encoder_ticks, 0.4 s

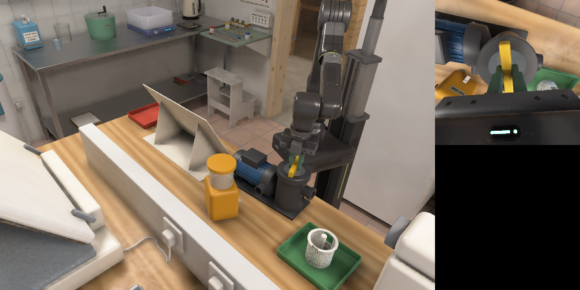R joints -56 24 88 0 68 15, 362 330 181, 0 0 -100, -66 75 0, 15. Torso joints 472. Base. Camera 918 1028 854, -30 -76 -57, -93 37 0
1413,2317,3053,2050,2823,2215,15,472,0,0,2048

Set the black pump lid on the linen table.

1413,2314,3054,2049,2822,1651,0,472,0,0,2048
